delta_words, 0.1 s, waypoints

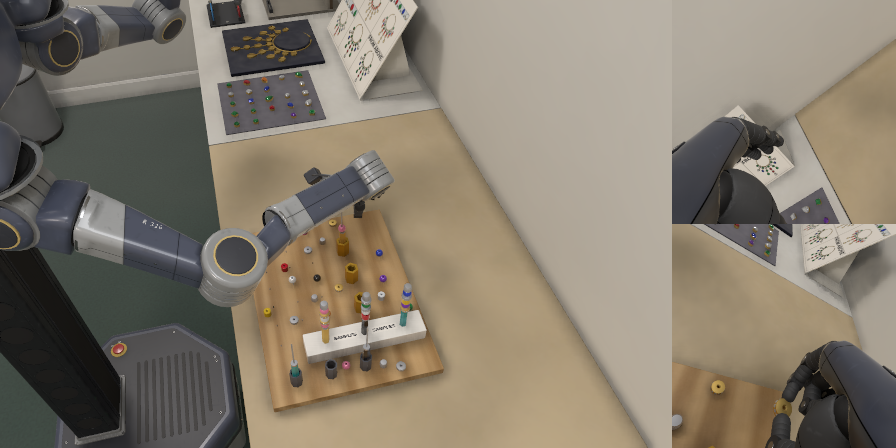R 35 866 826, -3 100 3, 8 -3 100, 4, tips 18 32 106, 18 60 108, 7 43 69, -10 40 62, -21 40 56. L -157 558 1149, 0 100 0, -97 0 -23, 96, tips 15 12 123, 21 -106 124, 4 -106 125, -13 -107 122, -28 -104 102. Base. Camera 974, -1 74 67, 100 1 0

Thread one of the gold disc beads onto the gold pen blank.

R left 27 up 61 near 40 tipaway 0 close 3t500502499i501495498m500501496r500500497l500501497 L up 1 near 1 tipaway 0 B500500500
